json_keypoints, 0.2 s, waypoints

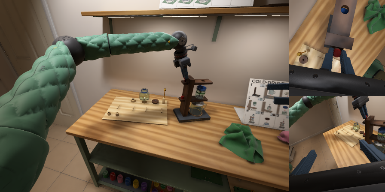R 600 -247 400, 23 93 -28, 96 -26 -7, 110. L 885 25 311, 15 -31 -94, -90 -43 0, 19. Camera 148 26 595, 81 28 -52, 32 -95 -1
{"right": {"points": [571.9, -359.1, 433.5, 537.6, -230.4, 404.1, 662.7, -264.6, 395.3]}, "left": {"points": [867.6, 62.4, 423.4, 867.5, 16.9, 310.7, 902.4, 33.6, 310.6]}}

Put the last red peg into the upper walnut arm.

{"right": {"points": [572.1, -358.6, 433.7, 537.7, -229.9, 404.0, 662.9, -264.1, 395.4]}, "left": {"points": [866.1, 63.4, 412.7, 875.5, 21.5, 300.2, 893.4, 30.3, 300.2]}}
